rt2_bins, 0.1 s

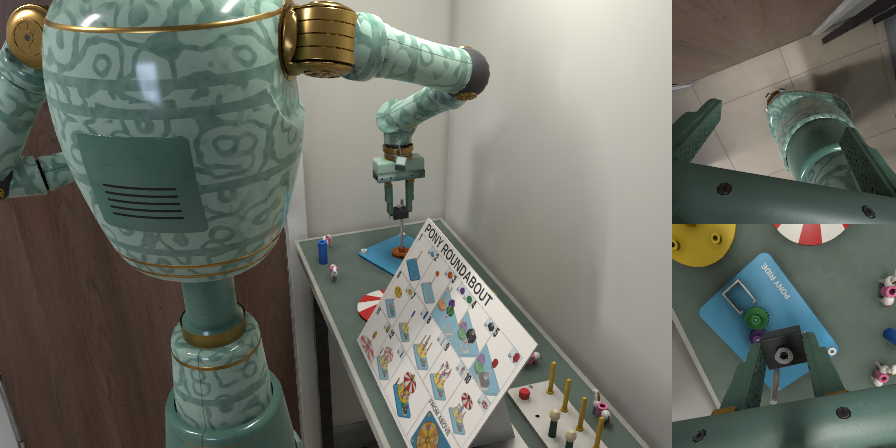R 412 -308 166, -8 -4 -100, -43 90 0, 35. L 236 198 177, 21 -3 -98, -12 -99 0, 110. Base. Camera -1016 -500 866, 86 21 -46, 22 -98 -4

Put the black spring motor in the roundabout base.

0 127 122 125 128 128 107 201 128 128 128 128 128 128 0 128 128 128
